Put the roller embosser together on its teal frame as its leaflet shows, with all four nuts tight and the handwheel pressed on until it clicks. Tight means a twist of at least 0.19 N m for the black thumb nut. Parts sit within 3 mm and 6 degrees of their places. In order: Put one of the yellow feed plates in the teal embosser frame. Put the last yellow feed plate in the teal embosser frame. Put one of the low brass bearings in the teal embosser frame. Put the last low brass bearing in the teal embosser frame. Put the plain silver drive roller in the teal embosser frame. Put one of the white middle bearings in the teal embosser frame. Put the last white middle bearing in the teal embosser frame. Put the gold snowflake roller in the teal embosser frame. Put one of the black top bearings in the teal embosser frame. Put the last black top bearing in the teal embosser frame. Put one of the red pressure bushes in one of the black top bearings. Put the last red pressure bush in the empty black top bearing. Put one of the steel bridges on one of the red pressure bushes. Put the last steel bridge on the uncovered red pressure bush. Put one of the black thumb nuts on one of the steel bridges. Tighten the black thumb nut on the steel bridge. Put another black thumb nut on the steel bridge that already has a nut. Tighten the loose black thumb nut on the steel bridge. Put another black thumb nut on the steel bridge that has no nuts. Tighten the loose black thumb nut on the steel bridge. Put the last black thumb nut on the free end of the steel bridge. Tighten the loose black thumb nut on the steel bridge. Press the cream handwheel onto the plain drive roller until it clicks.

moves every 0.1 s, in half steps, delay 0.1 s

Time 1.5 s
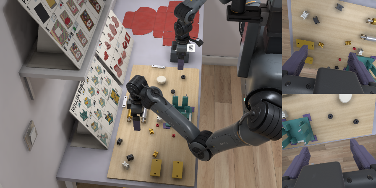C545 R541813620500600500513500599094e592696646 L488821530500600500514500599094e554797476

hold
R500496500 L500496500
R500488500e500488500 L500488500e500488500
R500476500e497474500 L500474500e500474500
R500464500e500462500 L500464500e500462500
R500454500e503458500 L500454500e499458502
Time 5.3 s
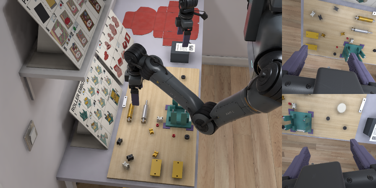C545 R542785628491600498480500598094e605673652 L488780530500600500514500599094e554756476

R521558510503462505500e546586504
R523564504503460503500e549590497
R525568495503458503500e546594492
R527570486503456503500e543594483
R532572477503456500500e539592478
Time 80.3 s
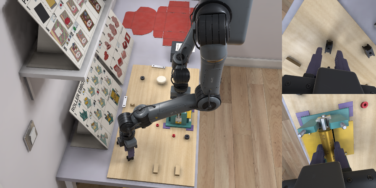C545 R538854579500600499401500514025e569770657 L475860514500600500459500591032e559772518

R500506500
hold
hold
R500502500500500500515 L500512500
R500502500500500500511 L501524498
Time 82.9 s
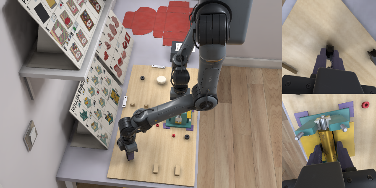C545 R538855579500600499401500514036e569770656 L476867515500600500459500591015e557772519

R497426510500504500500 L555440546500516500500
R489434535500506500500 L574440562500520500500
R476454569500510500500 L581442568500522500500
R466478597503512500500 L584446571500524500500
R463498610503512500500 L586450575501524498500
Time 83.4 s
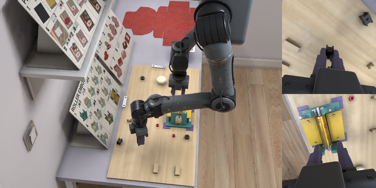C545 R535839587500600499402500519036e585768657 L491851527499600500473500596015e576770513

R462514611502512501500e535486514 L586454575501522498500
R460524613502514501500e517490517 L588456576500522500500
R462532611502514501500e503490521 L591458576500524500500
R462538604500514500500e491492526 L591462576501524498500
R467542592500512500500e482492531 L588468576501522498500
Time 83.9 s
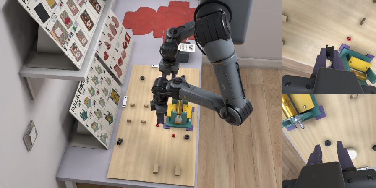C545 R525843617500600500405500531036e595765660 L515838547499600500495500600015e581765490

R474544575502510501500 L586478575501520498500
R483542548502508501500 L573496556500518497500
R492536525 L549520535500512497500
R496524507500502500500 L526536519500508500500
R500510503 L511538509500504500500
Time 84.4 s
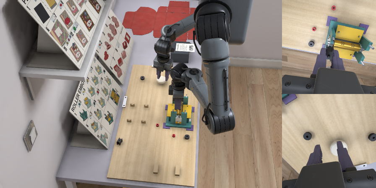C545 R519854634500600500408500538036e590763668 L535835564500600500512500599015e566766482

L502528501
hold
R501500498
hold
hold
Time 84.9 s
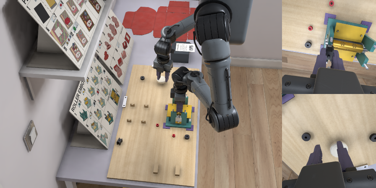C545 R519855635500600500408500539036e589763668 L536841565500600500513500599015e569767485

L500502500
L498504499
L499508502
L499510502501500498500
L500510500
L501510498
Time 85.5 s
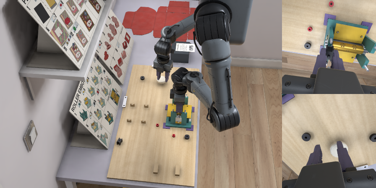C545 R519855635500600500408500539036e589763669 L536843565500600500514500599015e571767486

L500500500
hold
hold
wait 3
L501500498
L503502497
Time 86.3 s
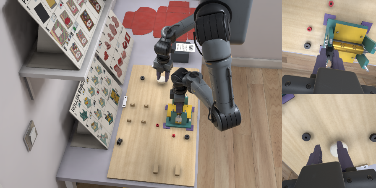C545 R519855635500600500408500539036e589763669 L536843565500600500513500599015e571767487

L503504497497502500500
L503506497
L500506500500500500500
L500504500
hold
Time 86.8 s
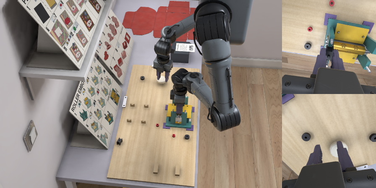C545 R519855635500600500408500539036e589763669 L536844565500600500514500599015e571767486

hold
L500522500
L500542500
L501536498
L501518498
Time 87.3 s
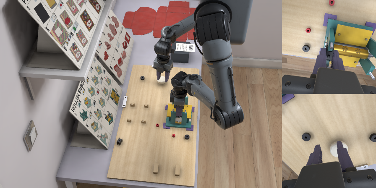C545 R519855635500600500408500539036e589763669 L536850565501600499514500599015e574767489

hold
L500502500
hold
hold
hold
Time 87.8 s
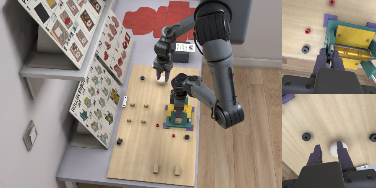C545 R519855635500600500408500539036e589763669 L536851565500600500514500599015e575767490

L501500498500500500515
L501500498500500500508
hold
hold
L500500500
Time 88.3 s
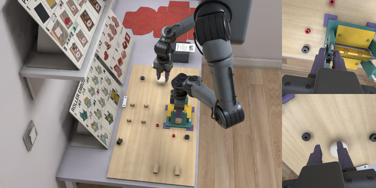C545 R519855635500600500408500539036e589763669 L536851564500600500514500599024e575767490

hold
hold
hold
L500474500500502500508
L496448499500508500500
L478438492500526500500
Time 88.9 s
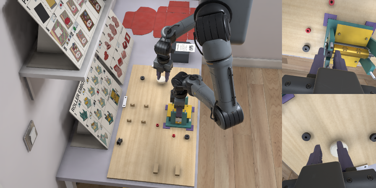C545 R519855635500600500408500539036e589763669 L536847565500600500515500599023e574767489

L455440486500546500500
L424458476500560500500
L399480468500568500500
L389502462498572499500
L387518458498572499500
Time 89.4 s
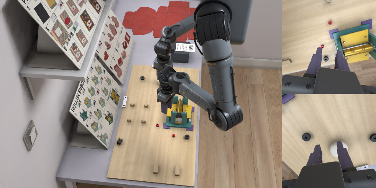C545 R519855635500600500408500539036e589763669 L517836558500600500562500579032e573767487

L388528459500572500500
L388534459500574500500
L387538460500574500500
L390540463502572501500
L395544464502572501500
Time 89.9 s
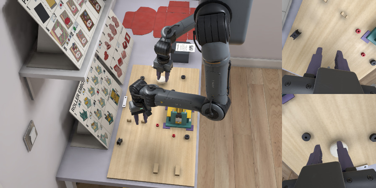C545 R519855635500600500408500539036e589763669 L486845547501600499598499520032e565771504

L400546463500570500500
L413544469500560500500
L434540476502548501500
L460534485500532503500
L479526490499518502500
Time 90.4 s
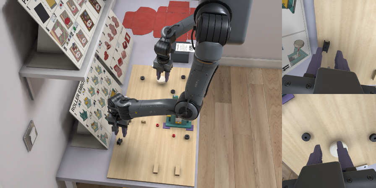C545 R519855635500600500408500539036e589763669 L463857539500600500593499464031e539771505

L493516496
hold
hold
hold
L501514498
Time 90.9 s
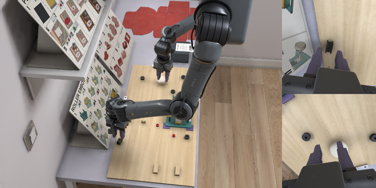C545 R519855635500600500408500539036e589763669 L462860539500600499591500460031e534769504

L501528498503500500500
L500530500
L500526500
L500522500
L500514500
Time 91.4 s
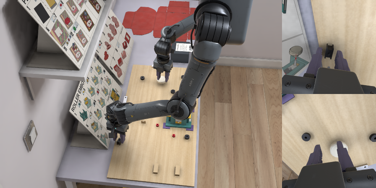C545 R519855635500600500408500539036e589763669 L462867539500600500591500460031e532769504

hold
L500502500
hold
hold
L500500500500500500468
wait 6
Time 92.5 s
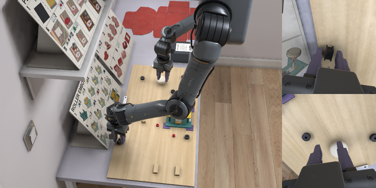C545 R519855635500600500408500539036e589763669 L462868539500600500591500460031e531769504

hold
hold
hold
L502496501
L508478506500506500500
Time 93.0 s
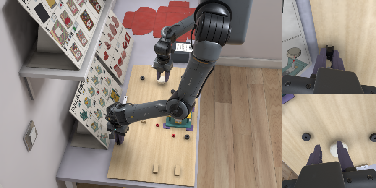C545 R519855635500600500408500539036e589763669 L462868539500600500591500460016e531769504

L520458514500514500500
L547446531500526500500
L573444550498538499500
L588448560498544499500
L592450564500544500500e564508501
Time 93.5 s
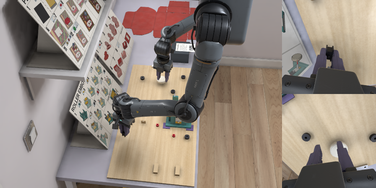C545 R519855635500600500408500539036e589763668 L472857545500600500582500443015e541771502

L597454565501544498500
L598458569500546497500
L595460567498546499500
L597460568500546500500
L597464568501544498500
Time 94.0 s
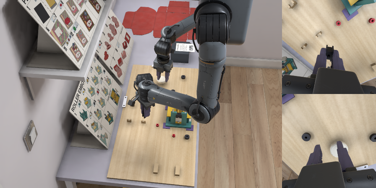C545 R519855635500600500408500539036e589763668 L497844563500600500551500414015e555772501

L597466568500544497500
L598470569498544499500
L598472569500544500500
L594480565500542500500
L588490563501540498500
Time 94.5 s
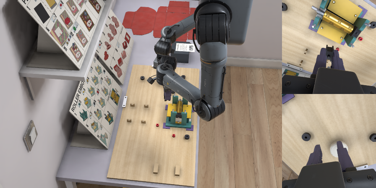C545 R519855635500600500408500539036e589763668 L525835582499600499511499401015e559772505

L565510547501530498500
L538530526501518498500
L515538510500508500500
L504534501
L498520499
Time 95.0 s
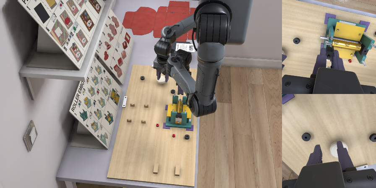C545 R519855635500600500408500539036e589763669 L540839593499600499487499401015e551772509

L498508499501500498500
hold
hold
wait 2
L498502499500502500500
L500506497
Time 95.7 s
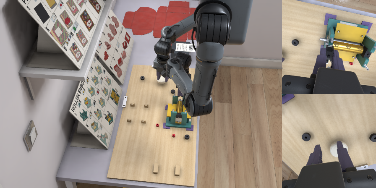C545 R519855635500600500408500539036e589763669 L540842592500600500487500401015e549772509

L501510498
L500510500
L500508500
L500504500
hold
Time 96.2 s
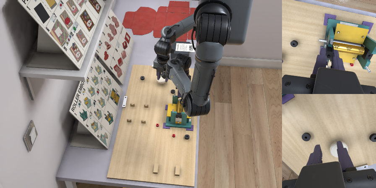C545 R519855635500600500408500539036e589763669 L540844592500600500486500401015e547772509

hold
L500522500
L500542500
L498534499
L500518500
hold
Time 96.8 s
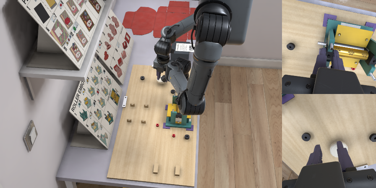C545 R519855635500600500408500539036e589763669 L540850592500600500486500401015e542771509

L500502500
hold
hold
L500500500500500500515
L500500500500500500508
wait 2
